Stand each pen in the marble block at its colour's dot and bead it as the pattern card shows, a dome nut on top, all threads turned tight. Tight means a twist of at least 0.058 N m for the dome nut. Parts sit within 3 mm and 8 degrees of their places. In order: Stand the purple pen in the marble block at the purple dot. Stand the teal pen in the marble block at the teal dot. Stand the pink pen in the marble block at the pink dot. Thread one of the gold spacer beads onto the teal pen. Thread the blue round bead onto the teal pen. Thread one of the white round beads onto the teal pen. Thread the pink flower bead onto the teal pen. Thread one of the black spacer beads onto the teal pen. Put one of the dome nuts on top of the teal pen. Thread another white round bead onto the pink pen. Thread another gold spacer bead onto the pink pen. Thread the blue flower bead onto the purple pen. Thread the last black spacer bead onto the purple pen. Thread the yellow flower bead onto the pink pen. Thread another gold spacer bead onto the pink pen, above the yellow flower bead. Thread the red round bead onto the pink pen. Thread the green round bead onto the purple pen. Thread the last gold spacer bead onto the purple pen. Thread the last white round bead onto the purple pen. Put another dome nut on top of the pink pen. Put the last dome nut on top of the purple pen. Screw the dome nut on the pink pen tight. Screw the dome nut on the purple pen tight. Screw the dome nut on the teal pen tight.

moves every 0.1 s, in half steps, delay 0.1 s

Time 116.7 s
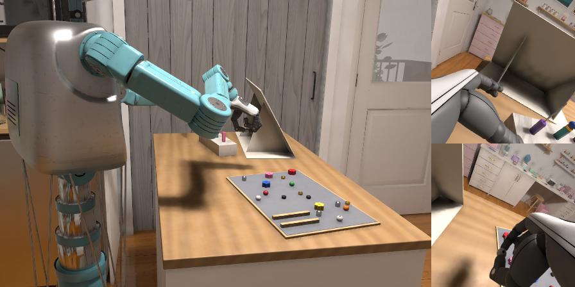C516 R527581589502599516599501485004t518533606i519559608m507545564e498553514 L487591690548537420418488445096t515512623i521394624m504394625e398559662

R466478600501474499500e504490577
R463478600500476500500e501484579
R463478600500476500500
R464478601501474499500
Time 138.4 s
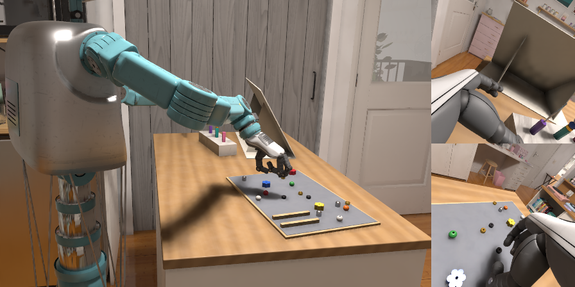C516 R546602520512598513572500431019t516523607i517571608m506544574e488538469 L487591690548537420418488445096t515512623i521394624m504394625e397559662

R512522460500520500500
hold
hold
hold
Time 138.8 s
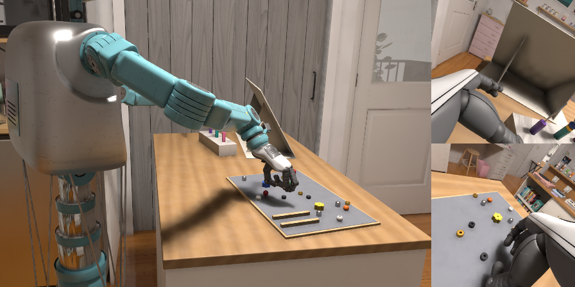C516 R549606513513598512563501423019t516523607i517571608m506544574e488538468 L487591690548537420418488445096t515512623i521394624m504394625e397559662

R511512512t501504500i500498500
R521524521497498500500t500503499i500497499m500500499
R519530518t500502500m501500500
R509528510t500500499
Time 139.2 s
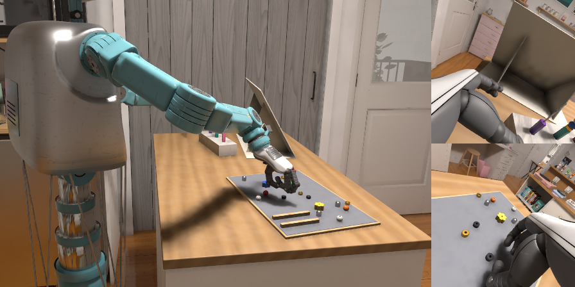C516 R551609516513599511564500423016t517525606i517569608m506544574e489543472 L487591690548537420418488445096t515512623i521394624m504394625e397559662

R503524503t500502499i500497499m500500499
R500520500t500502500i500498500m500500501
R500512500t500501500m499500500
Rm500500501
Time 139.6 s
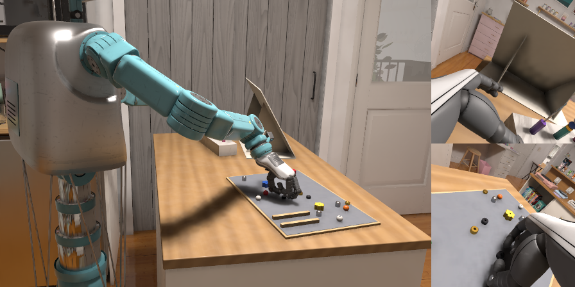C516 R552614517513599510564499423013t517527606i517566607m506544574e489545474 L487591690548537420418488445096t515512623i521394624m504394625e397559662

Ri500499500
Rt501503499i501497499m500500497
Rt501500500i500499500m500501500
Rt500501501i500499501m500500501
Rt500504501i500496501m500500502
hold
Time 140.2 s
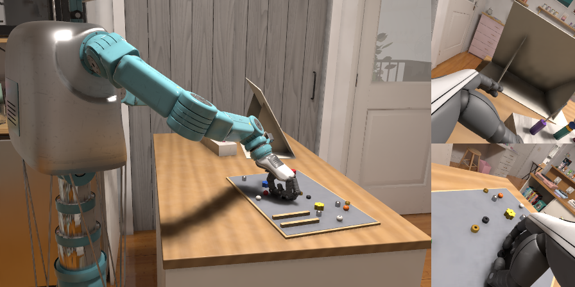C516 R552614517513599510564499423011t517528606i518565608m506544574e489545474 L487591690548537420418488445096t515512623i521394624m504394625e397559662

Rt500504500i500495500
Rt500503500i500495500
Ri501495500
Rt500502500i501495500
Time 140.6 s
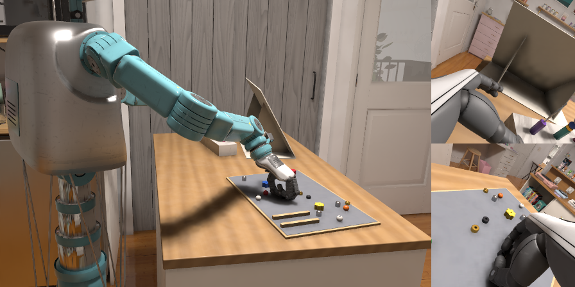C516 R552614517513599510564499423003t517533607i518559608m506543574e489545474 L487591690548537420418488445096t515512623i521394624m504394625e397559662

Rt500498499i500499499
Rt500501498i500498498m500500499
Rt501502498i501497498m500500497
hold
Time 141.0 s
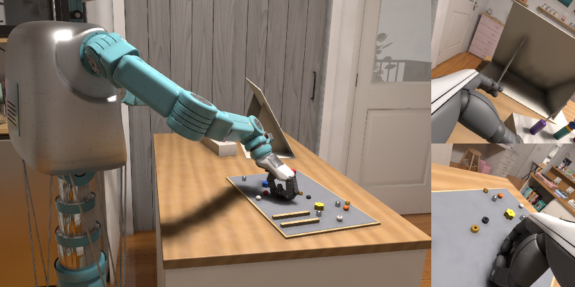C516 R552614517513599510564499423003t517532606i518557608m506544574e489545474 L487591690548537420418488445096t515512623i521394624m504394625e397559662

Rt501504499i501496498m500500497
Ri500495498m500500497
Rm500500497
R500500500m500500497
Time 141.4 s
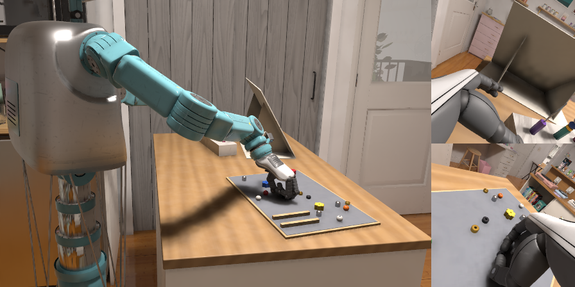C516 R552614517513599510564499423002t518534606i519558608m506544570e489545474 L487591690548537420418488445096t515512623i521394624m504394625e397559662

R500492500
R500482500t500502499i501496498m500500497
R498464507500498500500t500501499i501497498
R493450522500494500500m500500499
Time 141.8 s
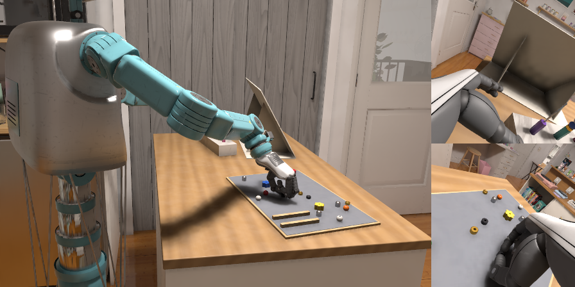C516 R552611517513599510564499423002t518533607i518557608m506544566e489544473 L487591690548537420418488445096t515512623i521394624m504394625e398559662

R484444549500486500500m500500501
R477444571500478500500e513492512
R472444583500474500500e517496522
R472446586501474501500
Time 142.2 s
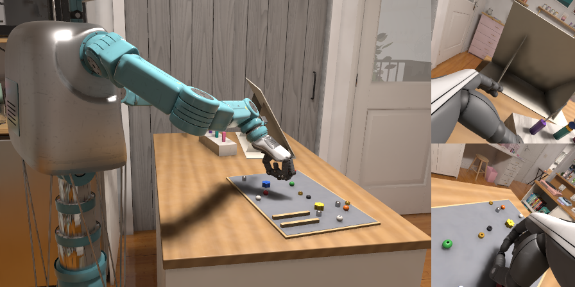C516 R548599528512598512573499432002t518533607i519557608m506544567e491542475 L487591690548537420418488445096t515512623i521394624m504394625e398559662

R470450590501472501500t499502499
R469456592500472500500i500496498
R469466594500470500500m500500499
R469476597500470500500t500503498
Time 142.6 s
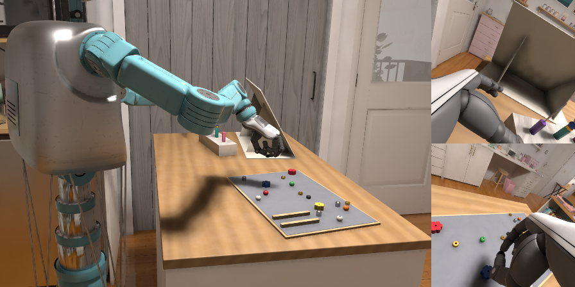C516 R541589547510598514585499448002t518533607i518557608m506544567e495545485 L487591690548537420418488445096t515512623i521394624m504394625e398559662

R467480599500470500500
R467480599501470501500e519512563
R467480599501470501500e519506566
R467480599500470500500
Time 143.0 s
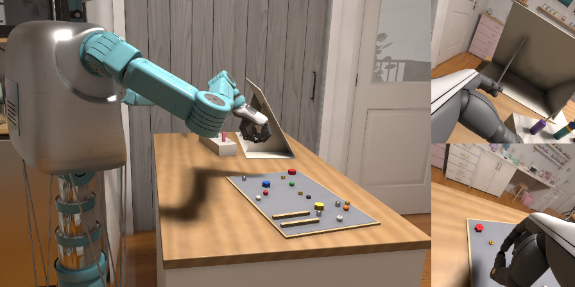C516 R534584568506599516595500468002t518533607i518557608m506544566e499548498 L487591690548537420418488445096t515512623i521394624m504394625e398559662

R467480599500470500500
R468480600501470501500
R468480600501470501500
R467480599501470499500e505492573
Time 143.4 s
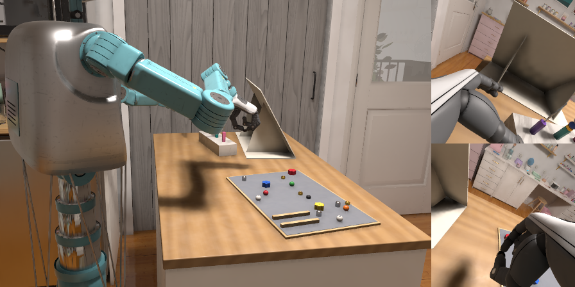C516 R527580590501599517600500490002t518533607i518557608m506544566e500550515 L487591690548537420418488445096t515512623i521394624m504394625e398559662

R467480599501470499500m500501499e503488572
R467480599501470501500e498488574
R466480600501470501500t500504498i501495498m500501498e494486575
R467480599501468499500
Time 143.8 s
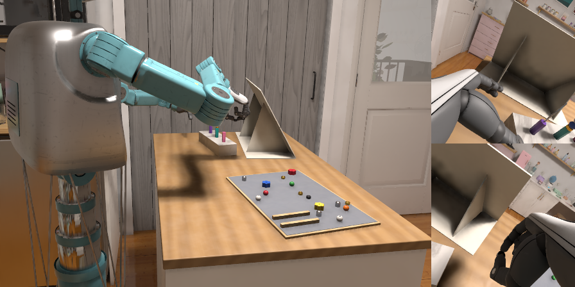C516 R519576611497599517599501512002t518533607i518557608m506545565e500547531 L487591690548537420418488445096t515512623i521394624m504394625e398559662

R467484599501468499500m500500498
R466492600501470501500i501495497
R466504600501470501500
R470514596501470499500
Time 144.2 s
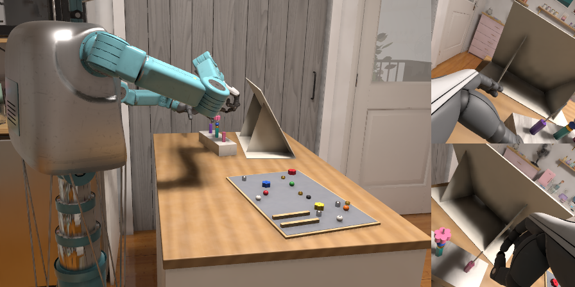C516 R511573632493599516594501535002t518533607i518557608m506545563e496544547 L487591690548537420418488445096t515512623i521394624m504394625e398559662

R475518578501476499500
R481516557503482500500e482490537
R490510531503490500500
hold
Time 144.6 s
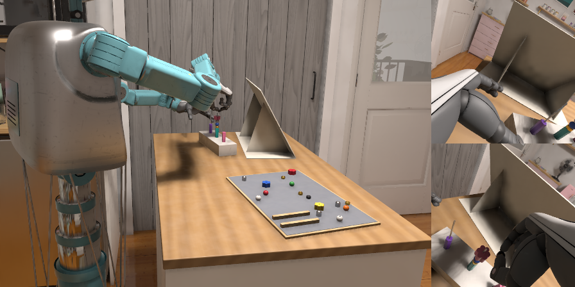C516 R506576647491598515587501550002t518533607i518557608m506545563e491542555 L487591690548537420418488445096t515512623i521394624m504394625e398559662

hold
hold
hold
R495502512
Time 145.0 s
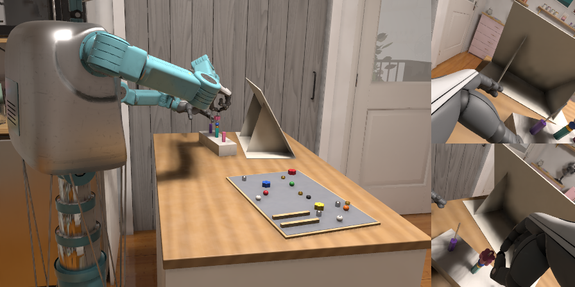C516 R506576648491598515587500550002t518533607i518557608m506545563e491542555 L487591690548537420418488445096t515512623i521394624m504394625e398559662

R490504525
R492504521499500499500
R497504508
R500506500
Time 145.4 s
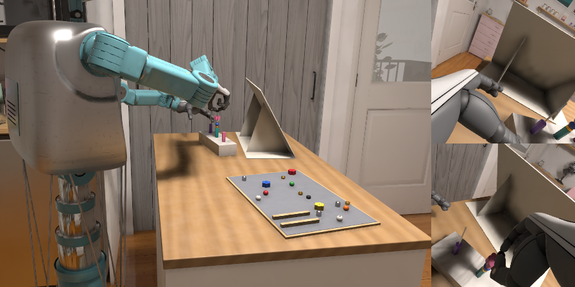C516 R504577651491599515587500550002t518533607i518557608m506545563e489541559 L487591690548537420418488445096t515512623i521394624m504394625e398559662

R500508497
R500508500
R500506500
R500504500
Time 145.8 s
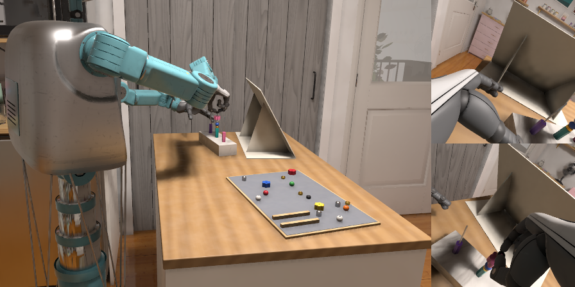C516 R504579651491599515587500550002t518533607i518557608m506545563e489542558 L487591690548537420418488445096t515512623i521394624m504394625e398559662

hold
hold
hold
R500508500
R500514500
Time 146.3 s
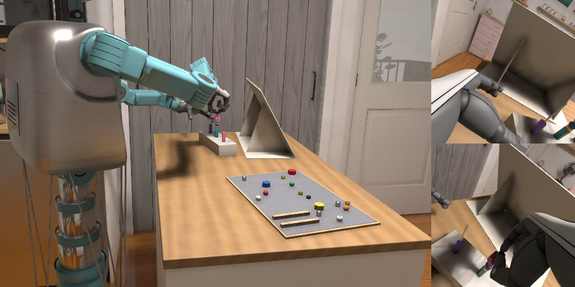C516 R504579651491599515587500550002t518533607i518557608m506545563e489543558 L487591690548537420418488445096t515512623i521394624m504394625e398559662

R500512500
hold
hold
hold
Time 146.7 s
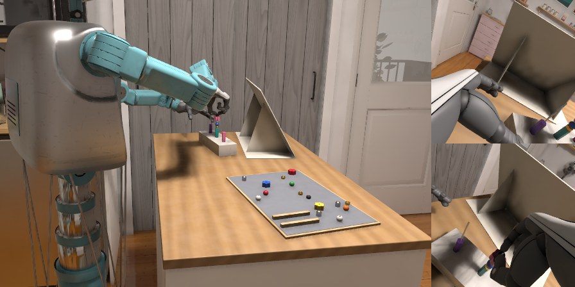C516 R504581651491599515587500550002t518533607i518557608m506545563e488543558 L487591690548537420418488445096t515512623i521394624m504394625e398559662

Rt501503498i501496498
Rt500501499i500499499
Rt500499500i500501500
Rt500498500
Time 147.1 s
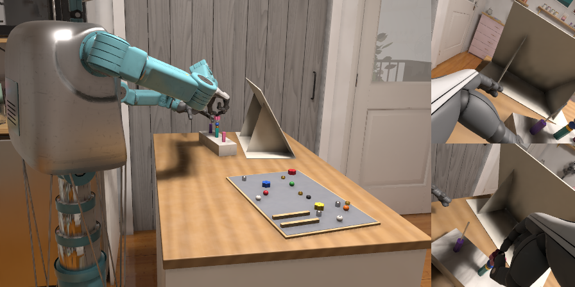C516 R504581651491599515587500550003t518533606i518558608m506545563e488543558 L487591690548537420418488445096t515512623i521394624m504394625e398559662

Rt500497501i500502500
Rt500497500i500503500
Rt499494500i499508500m500499505
Rt500497500m500498507
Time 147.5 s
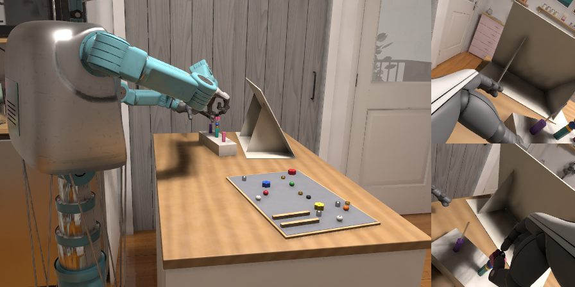C516 R505581651491599515587500550008t518529607i518561608m506544564e488543558 L487591690548537420418488445096t515512623i521394624m504394625e398559662

Rt500498500m500498508
Rm500500506
R499496501i500500499m500501504
R499472501m500501503
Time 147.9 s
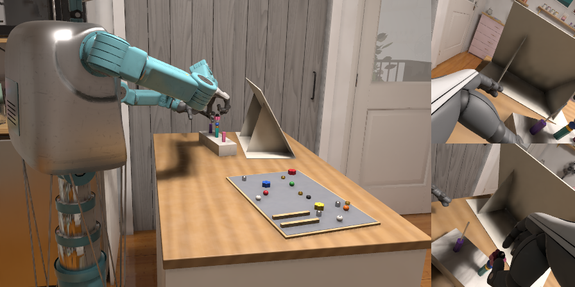C516 R504581651491599515587500550012t518527607i518566608m506543572e488543558 L487591690548537420418488445096t515512623i521394624m504394625e398559662

R500446500
R502436490499502501500
R506440476499506501500
R511460443500514500500
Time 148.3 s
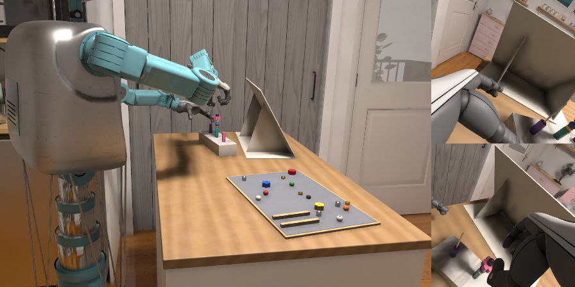C516 R505569649491599515588501548012t518527607i518566607m506543574e491539558 L487591690548537420418488445096t515512623i521394624m504394625e398559662

R517484410500524500500e535512437
R519506395500530500500e534520424
R519518392499530501500
R518530393499526501500
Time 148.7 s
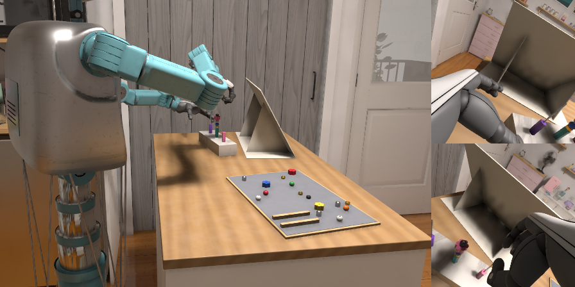C516 R509568628495598517595500530012t518527607i518566607m506543574e498543543 L487591690548537420418488445096t515512623i521394624m504394625e398559662

R518538396499524501500
R518546399499524501500
R518548399499522501500
R518548399497522500500e500520412
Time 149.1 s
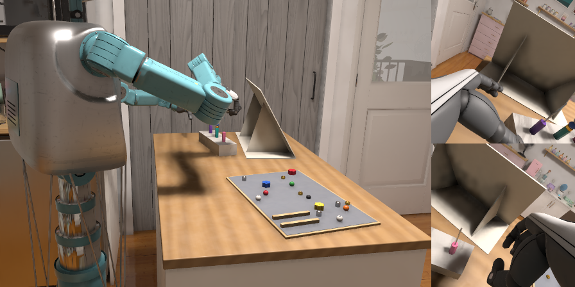C516 R513577607497598518599500514012t518527607i518566607m506543574e499550525 L487591690548537420418488445096t515512623i521394624m504394625e398559662

R518548399497524500500e498514413
R517548402499524501500e493512413
R517546402499522501500e487508413
R517544402500522500500e484502413
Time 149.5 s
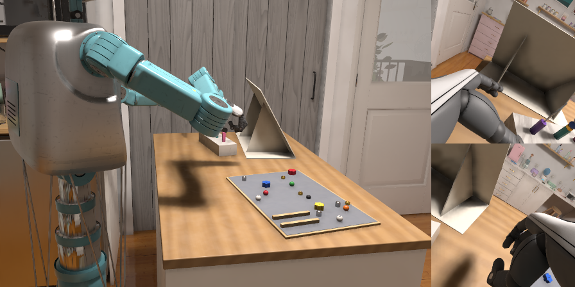C516 R517587586500598517600501497012t518527607i518566607m506543574e498552506 L487591690548537420418488445096t515512623i521394624m504394625e398559662

R518546399500522500500e480496414
R518546399500524500500e478492418
R517546402499524501500e478484421
R516548403499522501500
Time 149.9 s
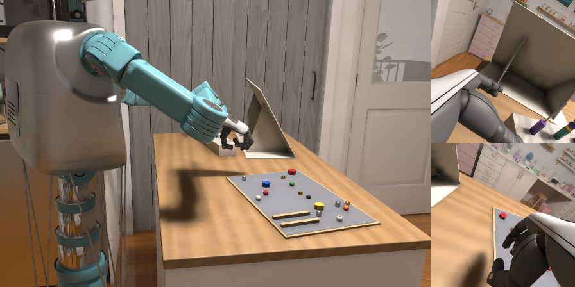C516 R521597564503598517598501480012t518527607i518566607m506543574e494550488 L487591690548537420418488445096t515512623i521394624m504394625e398559662

R517546408499522499500
R513540421499518499500
R511530443500514500500
R506516471500508500500
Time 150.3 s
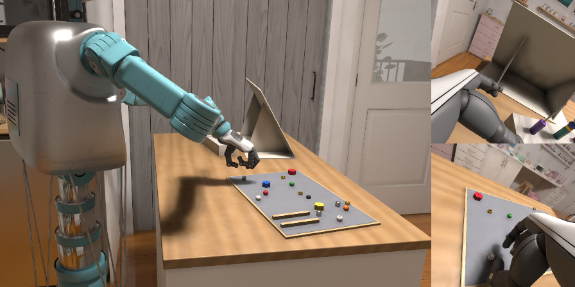C516 R524605548505598517594500467012t518527607i518566607m506543574e489546476 L487591690548537420418488445096t515512623i521394624m504394625e398559662

R502506490
hold
hold
R503514516
R508526530
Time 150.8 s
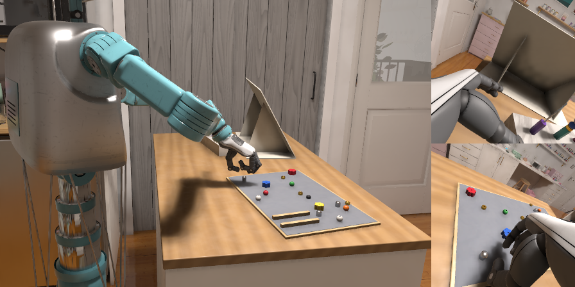C516 R525606547506599516594500466012t518527607i518566607m506543574e489547476 L487591690548537420418488445096t515512623i521394624m504394625e398559662

R505530527
R503528516
R501524504
R500520500
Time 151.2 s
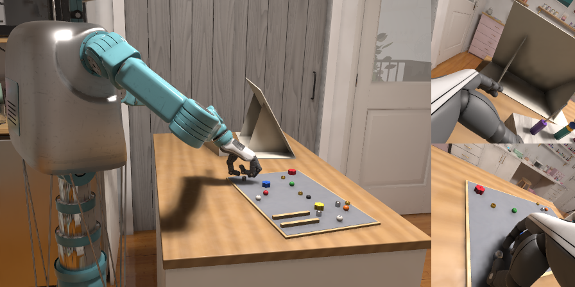C516 R526612551505599516594500466012t518527607i518566607m506543574e489552481 L487591690548537420418488445096t515512623i521394624m504394625e398559662

R500512500
R500506500
hold
hold
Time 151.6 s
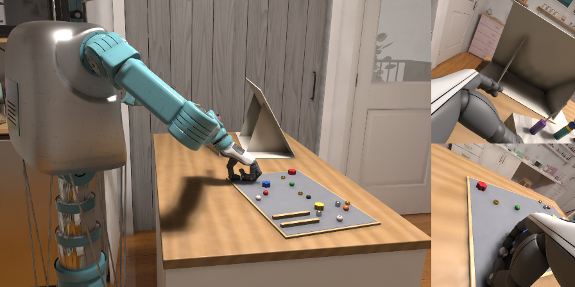C516 R526614551506599516594500466012t518527607i518566607m506543574e489553481 L487591690548537420418488445096t515512623i521394624m504394625e398559662

Rt500505500i500495500
hold
hold
Rt500503500i501495500
Ri501495500
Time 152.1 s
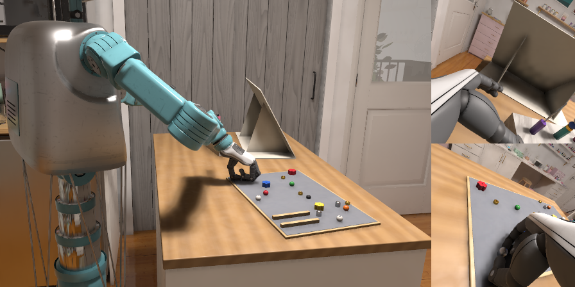C516 R526614551506599516594500466005t518532606i518561608m506543574e489553481 L487591690548537420418488445096t515512623i521394624m504394625e398559662

Rt500502500
Rt500499499i500500499
Rt500501498i500498498m500500498
Rt500503497i500496497m500500497
Rm500500497
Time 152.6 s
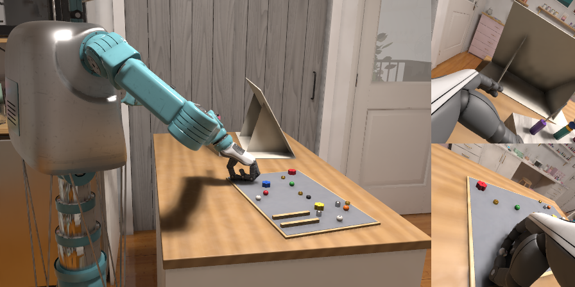C516 R526614551506599516594500466004t518532606i518559607m506544573e489553481 L487591690548537420418488445096t515512623i521394624m504394625e398559662

Rt501505499i501495499m500500497
Rt500504499i501494498m500500497
Rm500500497
Rt500505498m500500497
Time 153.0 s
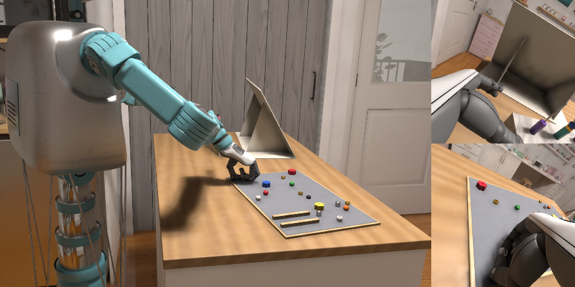C516 R526614551506599516594500466002t518534606i518558608m507544569e489553481 L487591690548537420418488445096t515512623i521394624m504394625e398559662

Rm500500497
R500494500
R500486500m500500497
R500470506
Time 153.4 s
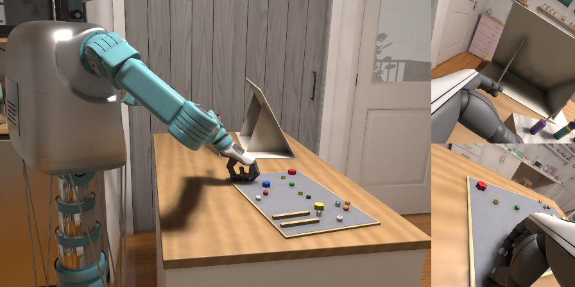C516 R526614551506599516594500466002t518534606i518558608m507544566e489552481 L487591690548537420418488445096t515512623i521394624m504394625e398559662

R498450515500498500500e514484507
R494436535500492500500i501494497m500501498
R489430560499488501500
R485430580499484501500
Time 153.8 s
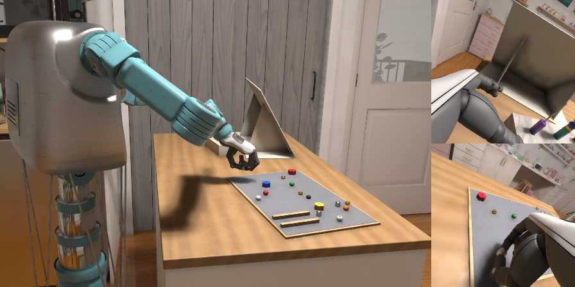C516 R525603557505599516595500469002t518534606i518558608m507544563e492551485 L487591690548537420418488445096t515512623i521394624m504394625e398559662

R483432590500482500500
R481440594500480500500
R480452601500478500500e523502586
R479462604500476500500e520498589
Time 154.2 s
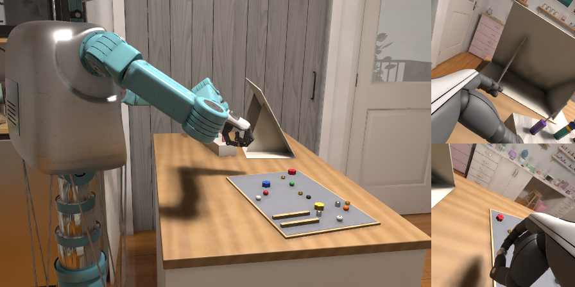C516 R521589576503599517598500483002t518534606i518558608m507545563e497552502 L487591690548537420418488445096t515512623i521394624m504394625e398559662

R479466606500476500500e514496589
R479468606500476500500
R479468606501476499500
R478468605503476500500
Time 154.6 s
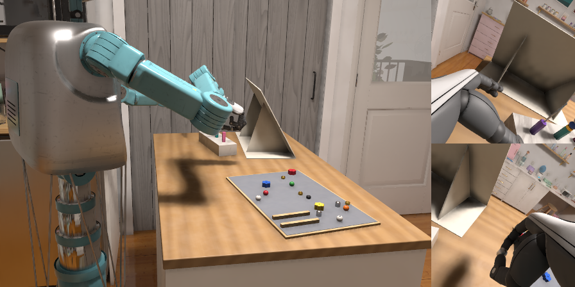C516 R516582599500599516600500500002t518534606i518558608m507545563e499551522 L487591690548537420418488445096t515512623i521394624m504394625e398559662

R479468606501476501500
R479470606500476500500e493474586
R479474606501476499500e491470583
R478486608501476499500
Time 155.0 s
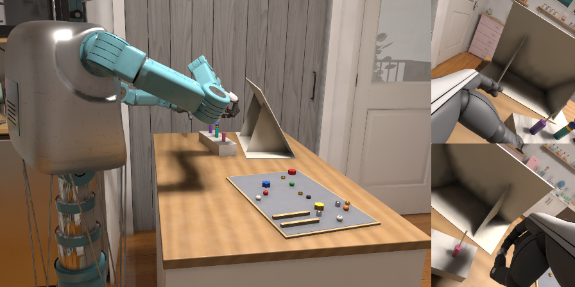C516 R511575621496599516598501518002t518534606i518558608m507545563e497546541 L487591690548537420418488445096t515512623i521394624m504394625e398559662

R478502608503480500500
R481514597503484500500
R485518577501488499500
R491514550501492499500
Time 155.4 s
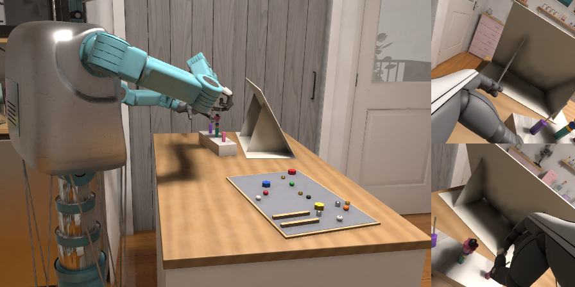C516 R506576643494599515595501532002t518534606i518558608m507545563e490543557 L487591690548537420418488445096t515512623i521394624m504394625e397559662

R497508521
hold
hold
hold
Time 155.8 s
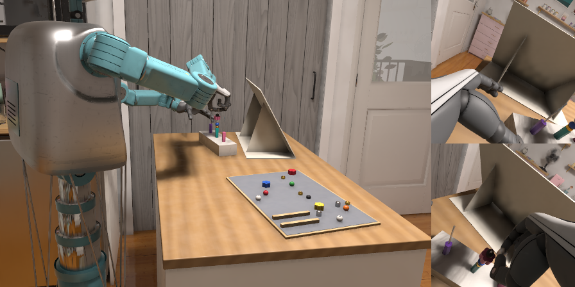C516 R505577647494599516594500534002t518534606i518558608m507545563e489543558 L487591690548537420418488445096t515512623i521394624m504394625e397559662

hold
R498502507
R496504514
R495504518
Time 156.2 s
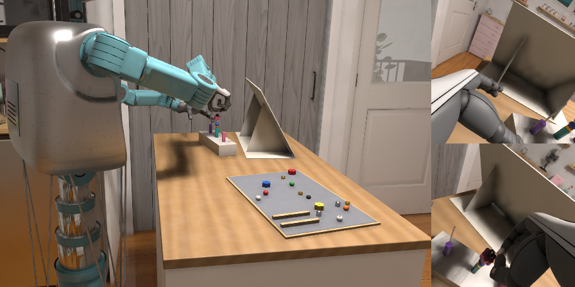C516 R505578649494599516594500534002t518534606i518558608m507545563e488543560 L487591690548537420418488445096t515512623i521394624m504394625e397559662

R495504515
R497504508
R500504503
R500506500
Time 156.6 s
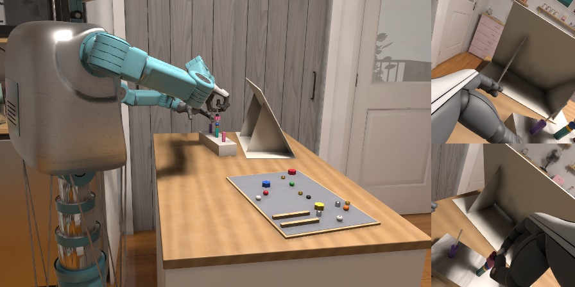C516 R504578651494599516594500534002t518534606i518558608m507545563e486542562 L487591690548537420418488445096t515512623i521394624m504394625e397559662

R500508500
R500508500
R500506500t500504499
R500504500
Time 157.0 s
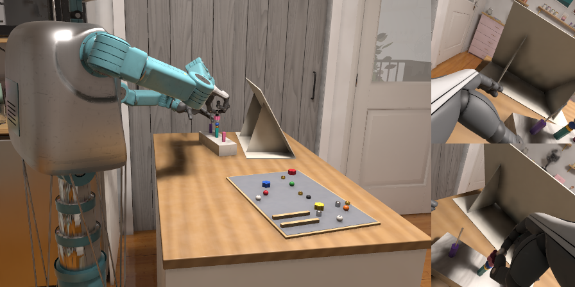C516 R504580651494599516594500534003t518534606i518558608m507545563e486543561 L487591690548537420418488445096t515512623i521394624m504394625e397559662

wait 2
R500496500
R501490499
R500488500
R500494500
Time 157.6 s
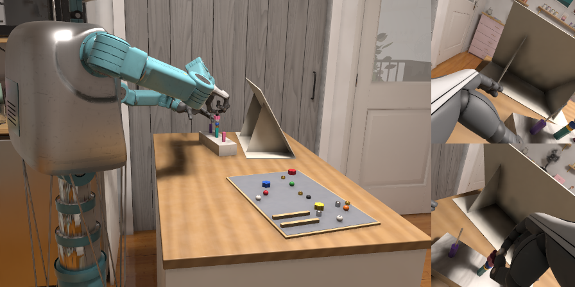C516 R504579651494599516594500534003t518533607i518558608m507545563e486542562 L487591690548537420418488445096t515512623i521394624m504394625e397559662

hold
hold
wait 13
R500506500
R500512500
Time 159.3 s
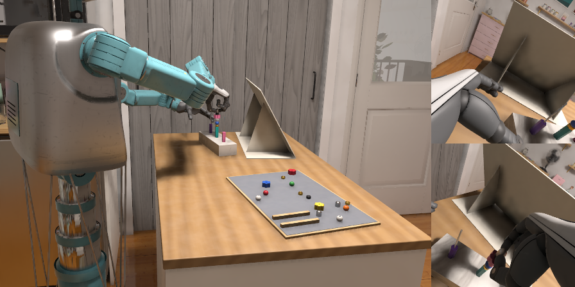C516 R504579651494599516594500534003t518533607i518558608m507545563e486543562 L487591690548537420418488445096t515512623i521394624m504394625e397559662

R500510500
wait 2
Rt500502499i500497499
Rt500501500i500499500
Rt500499500i500501500
Rt500498500i500502500
Rt500497500i500502500
